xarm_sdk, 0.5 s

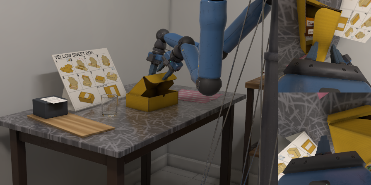R 647 -42 883, 15 24 -96, -99 5 -14, 0. L 490 41 926, 71 -6 -70, 71 7 70, 42. Base. Camera -893 1571 1271, 70 -69 -21, -70 -71 1
right.set_servo_cartesian([647.3, -42.2, 883.2, -171.7, 14.3, -90.8])
right.set_gripper_position(0)
left.set_servo_cartesian([490.2, 41.4, 926.0, 135.0, 5.4, 90.5])
left.set_gripper_position(381)
base.move(0.0, 0.0, 0.0)

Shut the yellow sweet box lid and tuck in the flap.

right.set_servo_cartesian([657.1, 43.0, 829.0, -175.3, 9.9, -86.8])
right.set_gripper_position(1)
left.set_servo_cartesian([490.3, 41.4, 925.8, 134.9, 5.5, 90.5])
